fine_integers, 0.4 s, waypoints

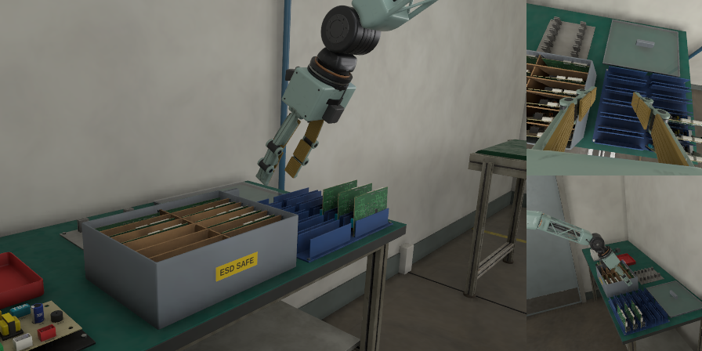R 1153 -1 919, 48 2 -88, 3 -100 0, 87. Base. Camera 464 761 1160, 68 -70 -24, -71 -70 2
115320,-51,91938,-30334,-507,-7773,8653,0,0,0

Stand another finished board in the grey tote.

114793,-15780,91892,-30573,-278,-7054,8654,13,-3,-1
